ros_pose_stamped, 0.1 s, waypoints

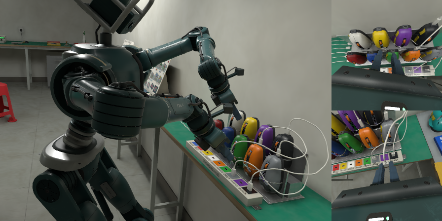R 460 -129 942, 60 35 -72, 51 -86 0, 15. L 491 88 1010, 54 33 -77, 28 -94 -21, 26. Base. Camera 387 -961 1307, -14 95 -28, 98 17 7
right_pose: {position: {x: 0.4603, y: -0.1289, z: 0.9425}, orientation: {x: -0.895, y: -0.245, z: -0.360, w: 0.099}}
right_gripper: {position: 0.0147}
left_pose: {position: {x: 0.4911, y: 0.0876, z: 1.0096}, orientation: {x: -0.936, y: -0.101, z: -0.305, w: 0.143}}
left_gripper: {position: 0.0257}
base: {forward: 0.0000, left: 0.0000, turn_left: 0.000}

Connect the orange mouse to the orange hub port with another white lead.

right_pose: {position: {x: 0.4321, y: -0.0550, z: 0.9262}, orientation: {x: -0.895, y: -0.245, z: -0.358, w: 0.100}}
right_gripper: {position: 0.0000}
left_pose: {position: {x: 0.4651, y: 0.1469, z: 1.0168}, orientation: {x: -0.951, y: -0.024, z: -0.261, w: 0.166}}
